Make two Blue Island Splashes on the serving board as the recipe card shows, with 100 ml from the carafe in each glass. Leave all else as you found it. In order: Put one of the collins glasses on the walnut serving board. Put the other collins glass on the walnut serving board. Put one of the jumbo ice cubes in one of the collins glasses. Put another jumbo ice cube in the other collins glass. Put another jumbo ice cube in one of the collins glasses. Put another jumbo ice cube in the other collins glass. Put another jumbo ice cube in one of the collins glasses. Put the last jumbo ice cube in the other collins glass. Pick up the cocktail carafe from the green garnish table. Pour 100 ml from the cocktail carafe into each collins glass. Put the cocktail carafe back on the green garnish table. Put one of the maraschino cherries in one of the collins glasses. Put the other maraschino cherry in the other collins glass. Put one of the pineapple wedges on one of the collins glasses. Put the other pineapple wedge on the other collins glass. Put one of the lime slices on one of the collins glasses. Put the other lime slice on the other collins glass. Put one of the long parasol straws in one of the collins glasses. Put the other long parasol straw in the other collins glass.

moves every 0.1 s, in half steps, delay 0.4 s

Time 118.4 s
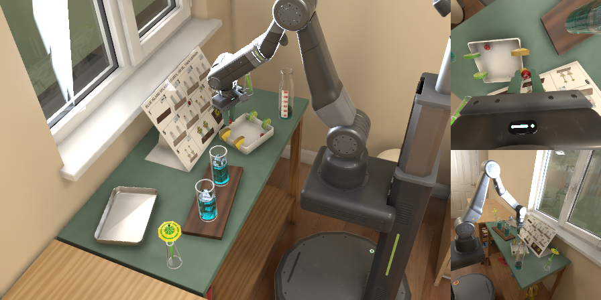C542 R488771583500600501431501428020e540645546

R474474397
R476484394
R478494394
R478502392
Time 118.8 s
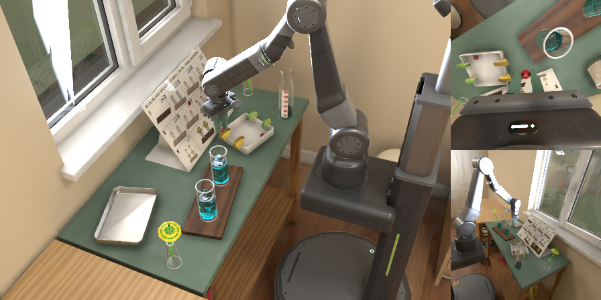C542 R482762561500600501431501428020e546642535

R478508392
R480510394
R481510398
R482510406
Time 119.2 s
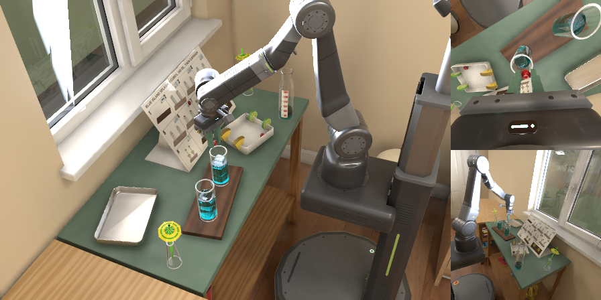C542 R476758538500600501431501428020e547641528

R487512429
R493514455
R497518478
R499520494
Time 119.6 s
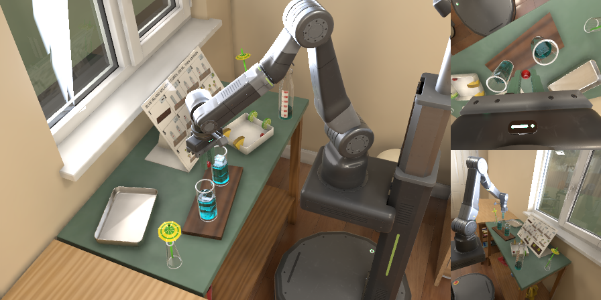C542 R472760518500600501431501428020e544643519

R502528502
R502534502498500500500
R500534502
R500530502500500500506
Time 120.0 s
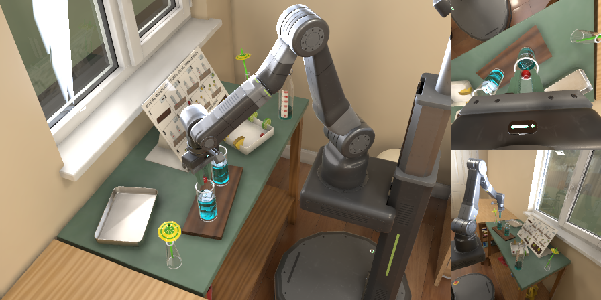C542 R469763503500600501431500428020e540646514

R502518502
R502506500
hold
R502500502
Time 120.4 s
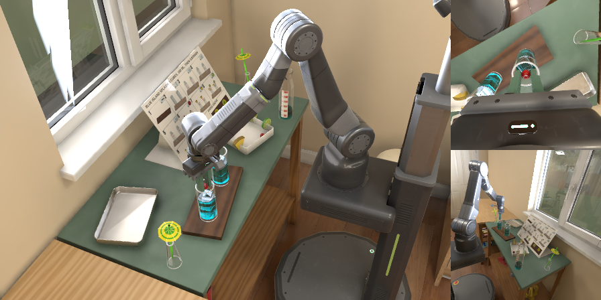C542 R469771503500600500431500428020e536648512

hold
hold
hold
hold
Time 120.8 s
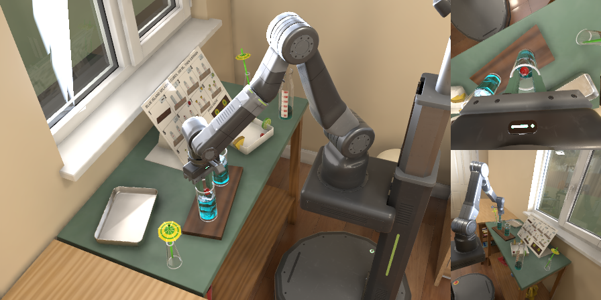C542 R469773503500600500431500428026e534649511

hold
hold
R503498504
hold
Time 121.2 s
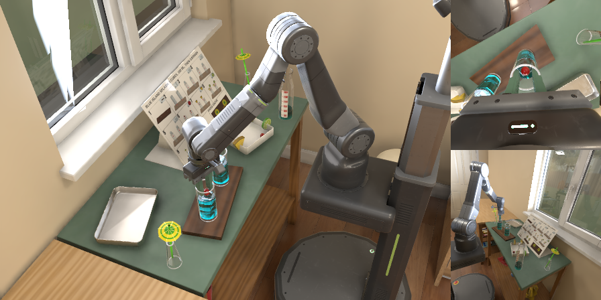C542 R469773503500600500431500428026e534649511

hold
hold
hold
hold
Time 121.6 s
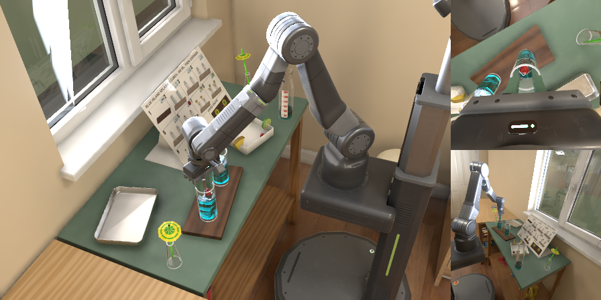C542 R469773504500600500431500428026e534649512

hold
hold
hold
hold
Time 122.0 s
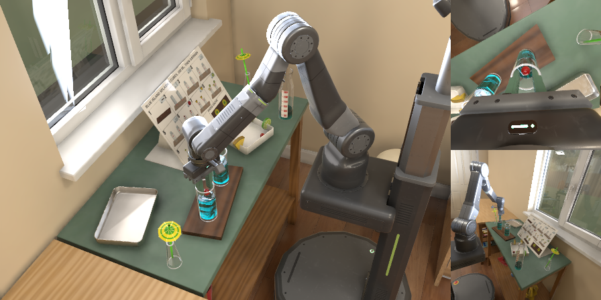C542 R469773504500600500431500428026e534649512

R502480502
R502462502
R507458505
R512464512
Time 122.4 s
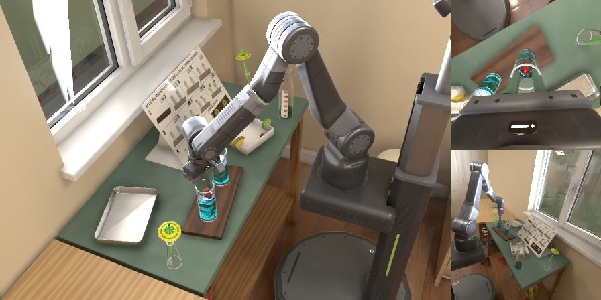C542 R469773504500600500431500428026e534649512

R527476530
R541486546
R553492559
R561498568500502500503
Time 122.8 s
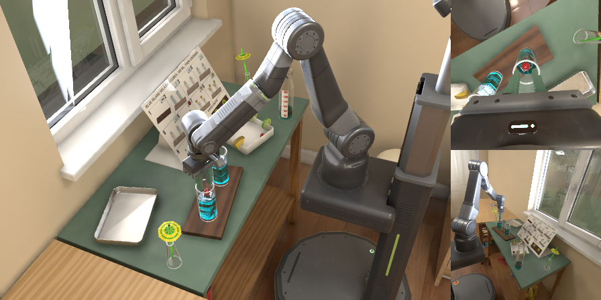C542 R470767504500600500431500428026e538647513

R568508575
R571516580500502500504
R569522585500504500500
R564528587500504500500
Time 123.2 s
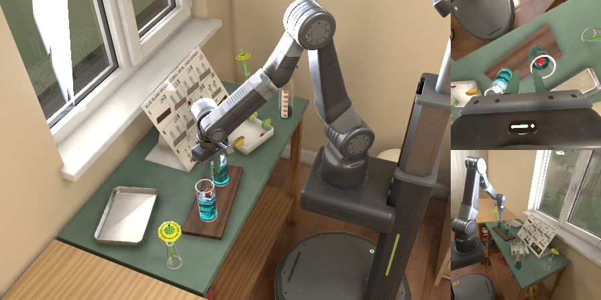C542 R478764513500600500431500428026e546643519

R556530591502504500500
R547530594502506500504
R539530599502506500500
R536530602502506500500
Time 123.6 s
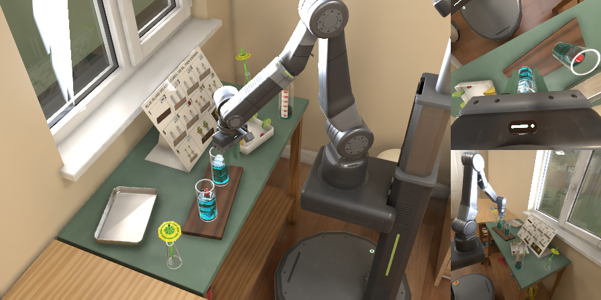C542 R493767530500600499429499429030e554639526

R534530602502508500500
R532530602502508500503
R530530605502506500500
R530532605502506500500
